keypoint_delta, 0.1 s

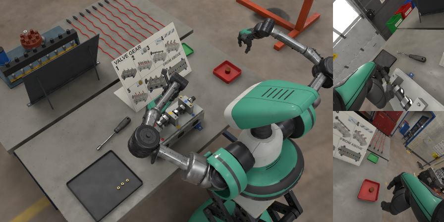R 363 1154 1270, 0 100 0, -43 0 90, 23, tips 15 21 125, 15 73 125, 6 44 74, -10 40 66, -21 39 59. L -69 1216 894, 0 100 -1, 90 1 43, 0, tips 18 -35 106, 19 -56 108, 7 -45 63, -10 -43 56, -22 -42 51. Base. Camera 1404, -1 80 61, 100 2 0

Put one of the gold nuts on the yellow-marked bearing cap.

R500500500498500504502500496t500500500i500500500m500500500r500500500l501500500 L526502537493499503504499502t501495498i501506497m500500500r500500500l501501501 B500500500
